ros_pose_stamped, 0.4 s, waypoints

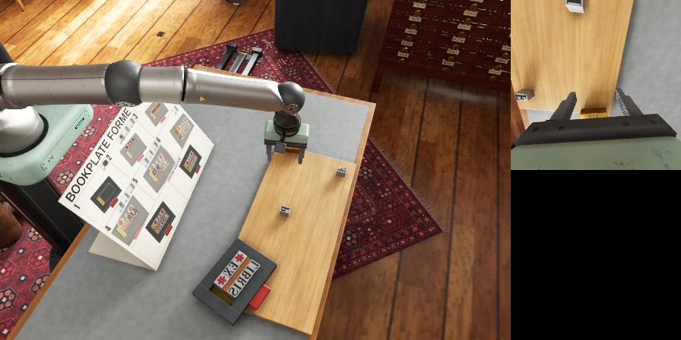R 739 203 61, 0 0 -100, -99 -17 0, 74. Base. Camera 903 -462 927, -21 56 -80, 95 32 -3
pose: {position: {x: 0.7394, y: 0.2027, z: 0.0614}, orientation: {x: -0.764, y: 0.645, z: 0.001, w: 0.000}}
gripper: {position: 0.0743}
base: {forward: 0.0000, left: 0.0000, turn_left: 0.000}

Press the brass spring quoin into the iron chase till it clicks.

pose: {position: {x: 0.7390, y: 0.2040, z: 0.0616}, orientation: {x: -0.764, y: 0.645, z: 0.000, w: 0.000}}
base: {forward: 0.0010, left: 0.0653, turn_left: 0.000}
